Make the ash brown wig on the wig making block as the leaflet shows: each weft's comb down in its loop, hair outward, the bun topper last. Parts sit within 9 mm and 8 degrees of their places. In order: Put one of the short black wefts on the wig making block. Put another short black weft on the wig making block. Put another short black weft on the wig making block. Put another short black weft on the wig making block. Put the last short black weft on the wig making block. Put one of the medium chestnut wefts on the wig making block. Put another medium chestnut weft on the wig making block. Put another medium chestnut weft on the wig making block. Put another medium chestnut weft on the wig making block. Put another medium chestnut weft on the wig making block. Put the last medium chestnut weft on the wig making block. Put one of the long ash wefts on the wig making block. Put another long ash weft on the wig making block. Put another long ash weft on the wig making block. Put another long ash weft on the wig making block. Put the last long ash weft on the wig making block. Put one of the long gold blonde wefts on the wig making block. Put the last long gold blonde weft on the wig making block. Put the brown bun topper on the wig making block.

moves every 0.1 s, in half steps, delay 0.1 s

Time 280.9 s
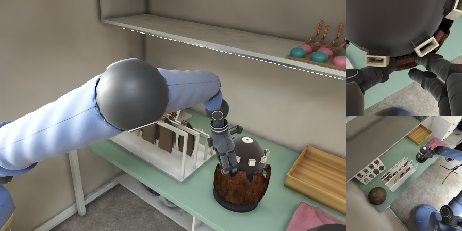C528 R559664455525596512530505405021t500477677i515523678m485519677e486549352

hold
Rt500506498i500491497
Rt500505499i500493498
Rt500502499i500498499
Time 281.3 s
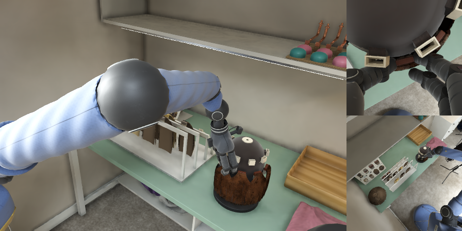C528 R559665455525596512530505405021t500478677i515523678m485519677e486549352

Rt500499500i500501500m500501500
Rt500497500i500502500m500503500
R498498498t500496500i500503500m500504500
Rt500495500i500504500m500505500
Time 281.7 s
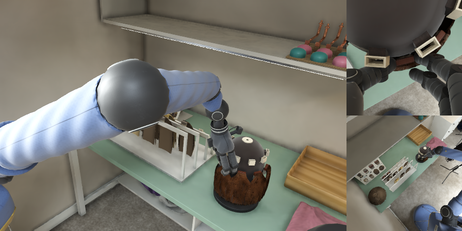C528 R559665455525596512530505405026t500475677i515525678m485521677e486549352

Rt500495500i500505500m500506501
Rt500497500i500502500m500505501
Rm500504501
Ri500499500
hold
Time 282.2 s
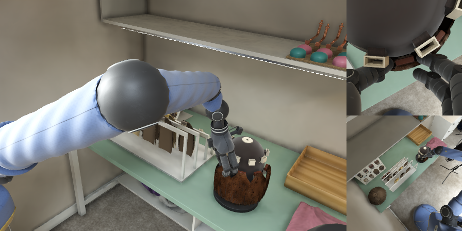C528 R559665455525596512530505405035t500471677i515529678m485527678e486549352

R494490497
R493482495m500501500
R489476495
R487474492
R483472490
